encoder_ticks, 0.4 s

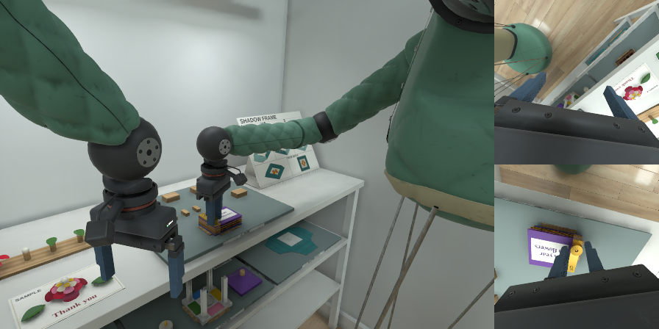R joints 52 25 -82 111 54 -94 67, 572 61 61, 0 0 -100, -28 96 0, 31. L joints -52 126 6 139 60 -41 13, 432 374 136, 0 0 -100, 93 36 0, 110. Torso joints 869. Base. Camera 93 570 442, 56 -77 -31, -80 -60 3
2638,2328,1115,3316,2665,983,2809,31,1456,3476,2115,3630,2733,1579,2200,110,869,0,0,2048

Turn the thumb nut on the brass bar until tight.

2729,2331,1015,3312,2723,1052,2246,31,1454,3476,2116,3630,2732,1579,2201,110,871,0,0,2048
